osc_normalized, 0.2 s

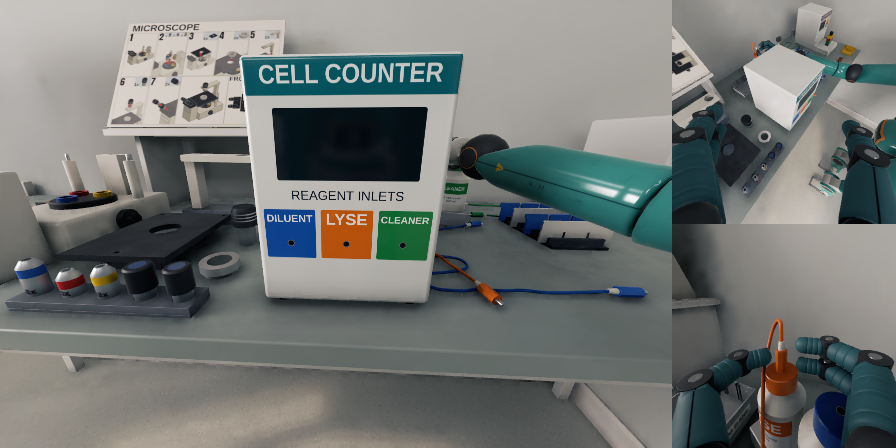R 830 -123 174, 92 40 3, 39 -92 4, 23, tips 0 -21 131, 12 19 131, -12 20 131. L 383 259 413, 46 -67 -58, -82 -57 0, 126, tips 0 75 145, 12 -74 147, -12 -74 147. Base. Camera 192 5 197, 94 4 -33, 5 -100 0

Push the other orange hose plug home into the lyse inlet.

[-0.131, -0.063, 0.059, -0.032, 0.065, 0.134, 0.59, 0.000, 0.013, -0.004, 0.000, -0.002, -0.003, 0.000, -0.012, 0.002, -0.003, 0.004, 0.005, 0.000, 0.000, 0.000, -1.00, 0.000, 0.000, 0.000, 0.000, 0.000, 0.000, 0.000, 0.000, 0.000, 0.000, 0.000, 0.000]
